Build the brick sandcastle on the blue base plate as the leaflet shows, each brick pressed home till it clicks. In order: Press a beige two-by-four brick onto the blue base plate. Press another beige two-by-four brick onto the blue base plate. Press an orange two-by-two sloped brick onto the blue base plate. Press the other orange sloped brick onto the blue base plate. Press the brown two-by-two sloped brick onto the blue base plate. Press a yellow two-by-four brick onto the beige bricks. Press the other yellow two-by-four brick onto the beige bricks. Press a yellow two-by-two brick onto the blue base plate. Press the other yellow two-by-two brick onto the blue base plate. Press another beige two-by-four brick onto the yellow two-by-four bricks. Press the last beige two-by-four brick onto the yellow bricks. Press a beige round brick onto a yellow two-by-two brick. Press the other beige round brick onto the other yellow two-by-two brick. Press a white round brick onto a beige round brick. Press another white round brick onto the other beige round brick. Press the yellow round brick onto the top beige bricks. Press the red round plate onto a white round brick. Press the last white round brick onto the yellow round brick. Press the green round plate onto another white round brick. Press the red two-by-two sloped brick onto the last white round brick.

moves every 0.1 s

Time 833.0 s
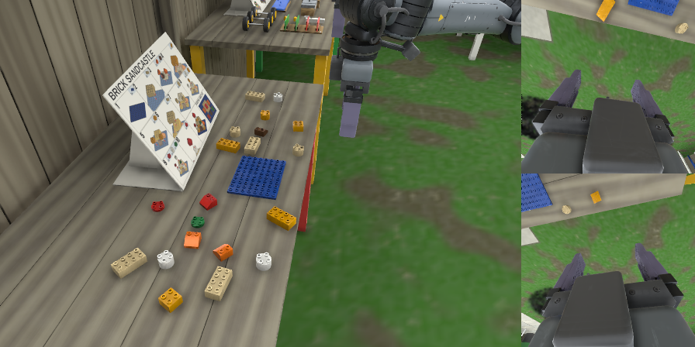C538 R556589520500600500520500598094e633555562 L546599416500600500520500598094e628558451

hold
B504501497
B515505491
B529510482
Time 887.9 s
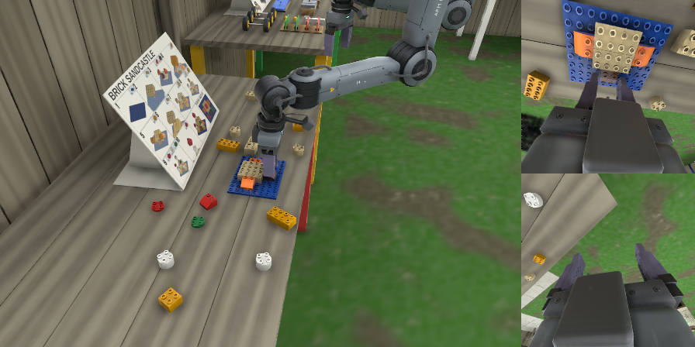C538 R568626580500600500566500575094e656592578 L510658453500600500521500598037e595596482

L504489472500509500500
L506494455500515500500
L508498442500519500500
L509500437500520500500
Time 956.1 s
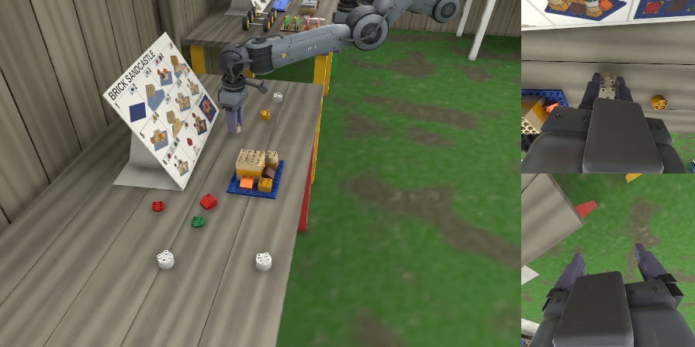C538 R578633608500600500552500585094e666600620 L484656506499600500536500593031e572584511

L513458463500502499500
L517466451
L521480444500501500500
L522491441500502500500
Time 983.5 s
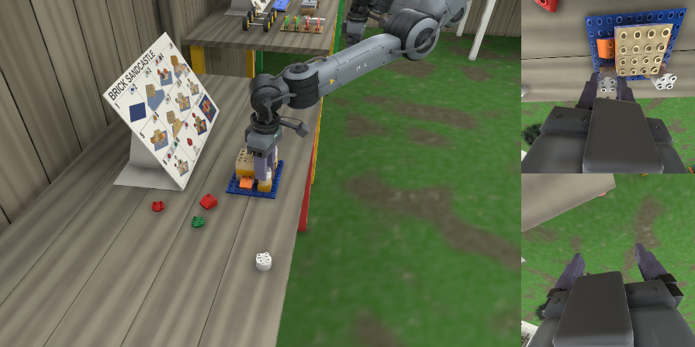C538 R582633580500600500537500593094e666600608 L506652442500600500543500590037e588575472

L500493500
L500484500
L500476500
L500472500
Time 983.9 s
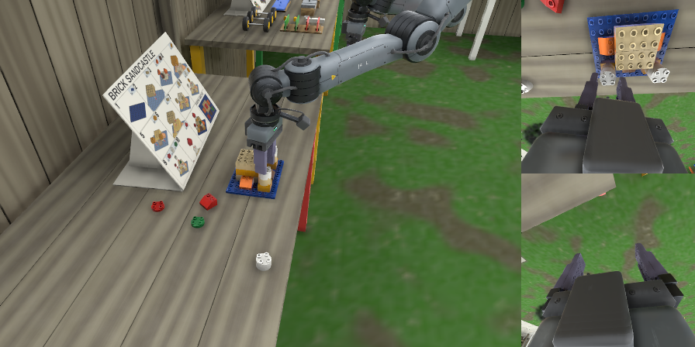C538 R582633580500600500537500593094e666600608 L506645442500600500543500590037e589577473

L500475500
L500482500
L500491500
hold
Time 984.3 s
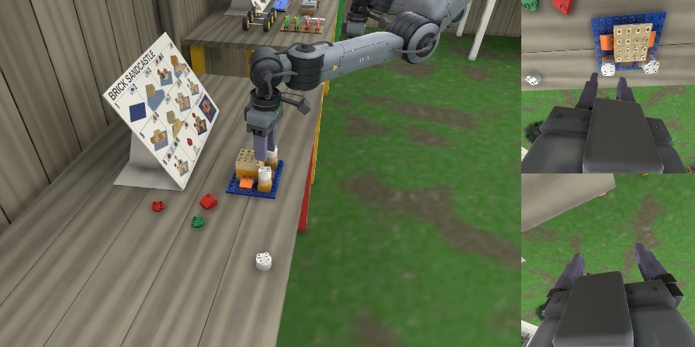C538 R582633580500600500537500593094e666599608 L506637442500600500543500590037e590578474

hold
hold
R500505500e500505500 L500505500e500505500
R500513500e500513500 L500513500e500513500
R501518500e500518500 L501518500e500519500
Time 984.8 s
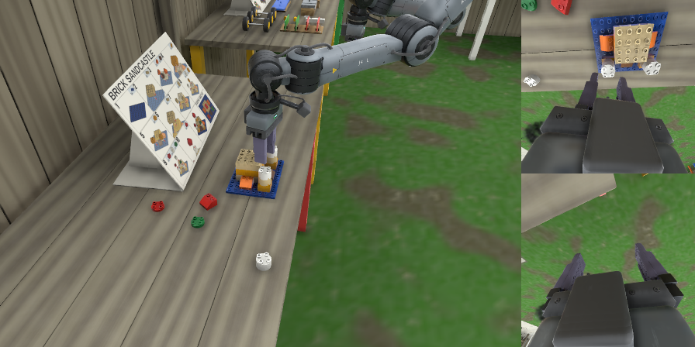C538 R582636580500600500537500593094e666602608 L506640442500600500543500590037e590580474

R501516500e500517500 L501516500e500517500
R500510500e500511500 L500509500e500511500
R499503500
L499500500
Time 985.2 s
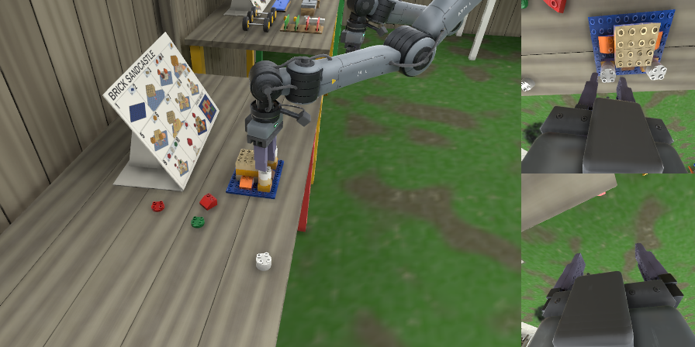C538 R582641580500600500537500593094e666607608 L506645442500600500543500590037e590586474

hold
hold
hold
L500501509500500500511
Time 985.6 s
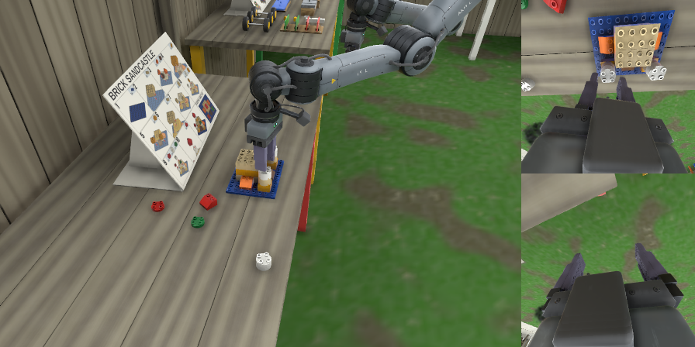C538 R582641580500600500537500593094e666607608 L506644442500600500543500590037e590585474

L500501520
L501501537
L500501551500499500500
L500502560
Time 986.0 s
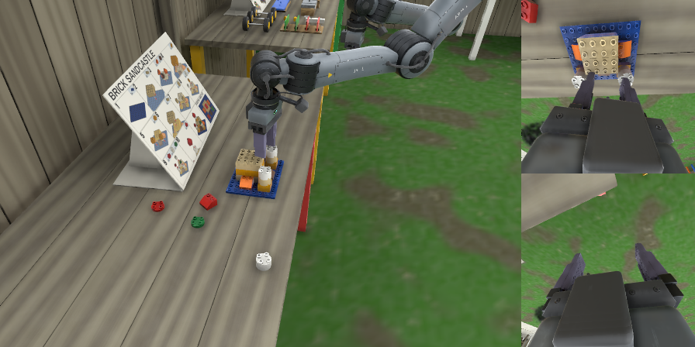C538 R582641580500600500537500593094e666607608 L506645461500600500542500591048e592590483

L500502564500499500500
L500501564
L500502564500499500500
L500504563
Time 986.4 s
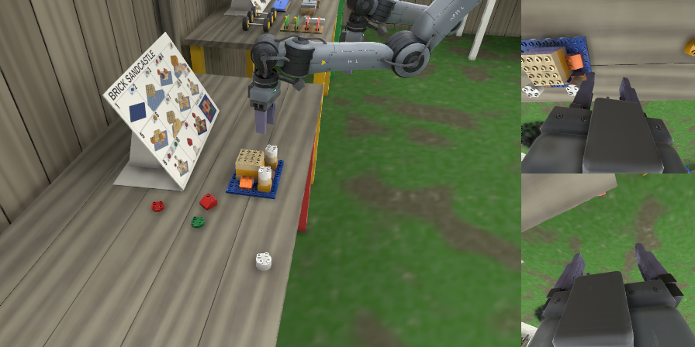C538 R582641580500600500537500593094e666607608 L506645486500600500541500591048e596595495

L501508563500499500500
L500513564
L500517564501499500500
L500519561
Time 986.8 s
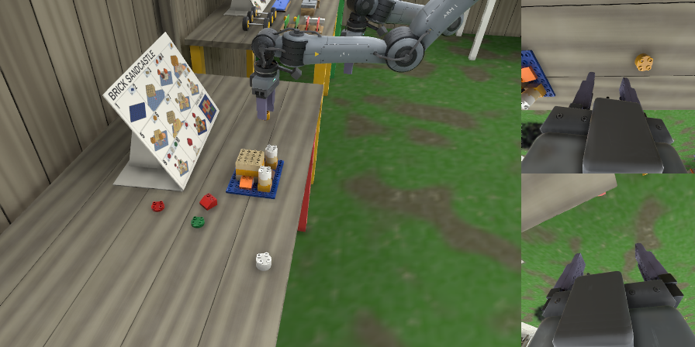C538 R582641580500600500537500593094e666607608 L507652518500600500539500592048e597596504

L500518555500499500500
L500513540
L500508525
L500505511
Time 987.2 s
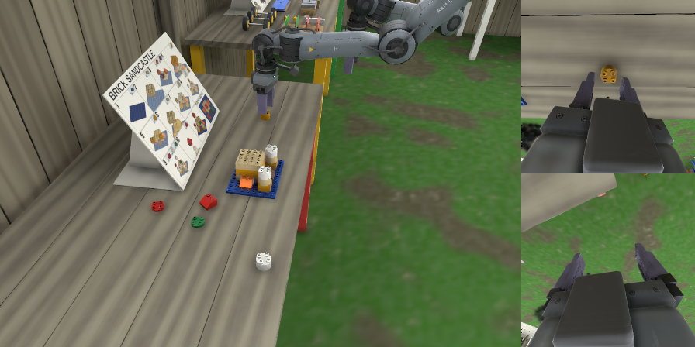C538 R582641580500600500537500593094e666607608 L507657534500600499539501592048e594593511

hold
hold
hold
L500501500
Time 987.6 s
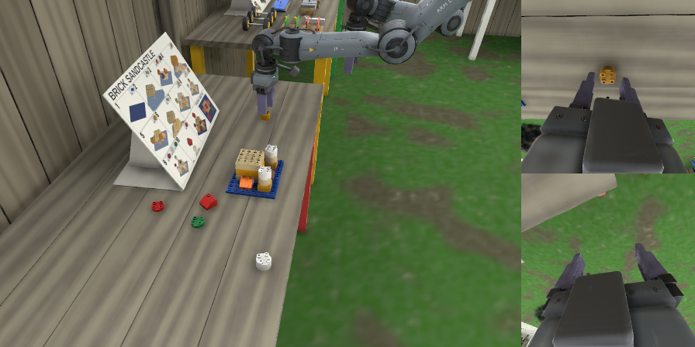C538 R582641580500600500537500593094e666607608 L507657534500600500538500592048e594593511

hold
hold
L499502499
L499505499
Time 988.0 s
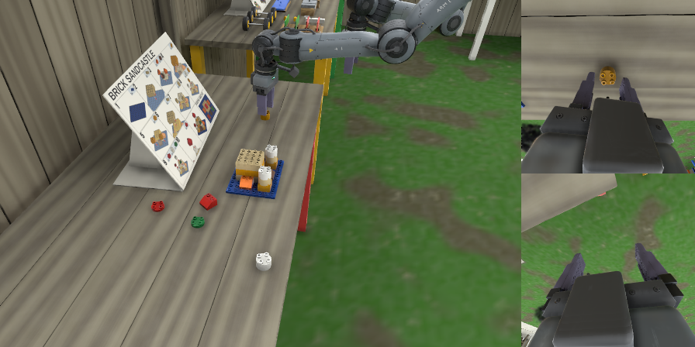C538 R582641580500600500537500593094e666607608 L507659534500600500539500592048e594593511

L499510499
L500513500500500500460
L500510500500500500460
L500506500500500500460
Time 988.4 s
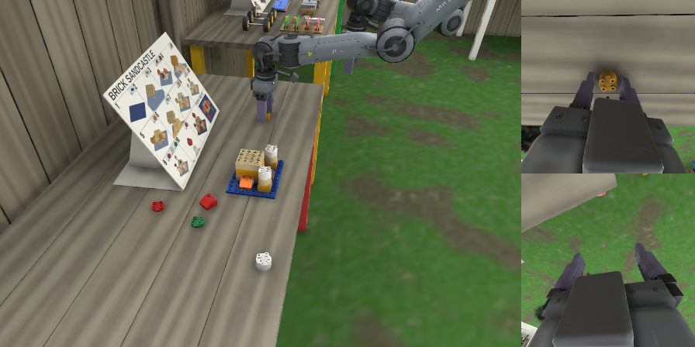C538 R582641580500600500537500593094e666607608 L507663534500600500539500592048e593592511

hold
L500501500
L500501500500500500462
hold
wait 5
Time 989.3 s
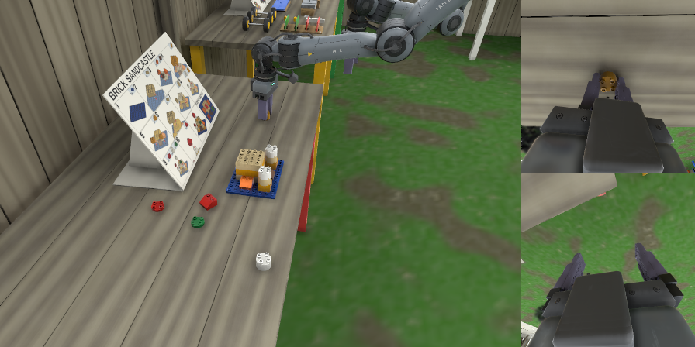C538 R582641580500600500537500593094e666607608 L507663534500600500539500592031e593592511

L500490497
L500478491
L497465477
L495458462
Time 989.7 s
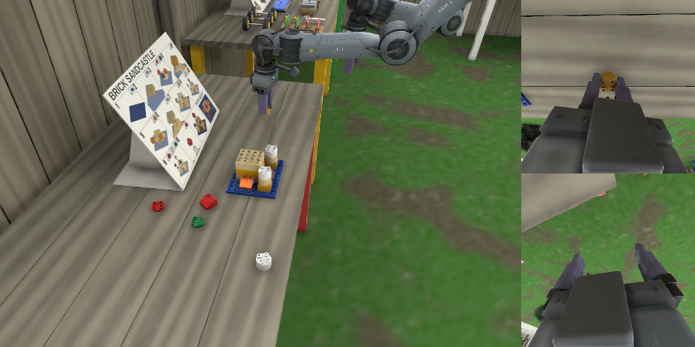C538 R582641580500600500537500593094e666607608 L506654529500600500538500592031e594594509

L493465449500501500500
L493478441500502500500
L493489437
L492497438500501499500
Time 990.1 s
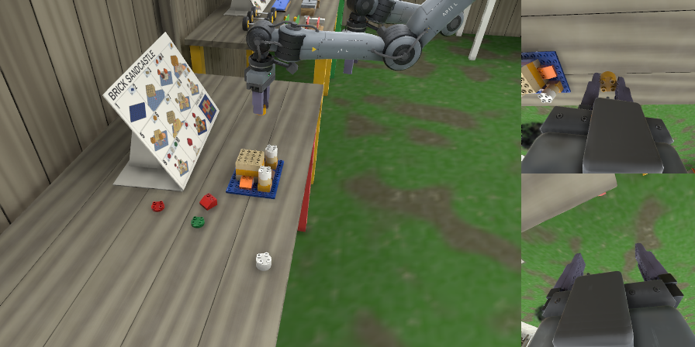C538 R582641580500600500537500593094e666607608 L503643504500600500540500592031e593593501

L492500438500502500500
L492500438
L493500438499501500500
L493500439499501500500
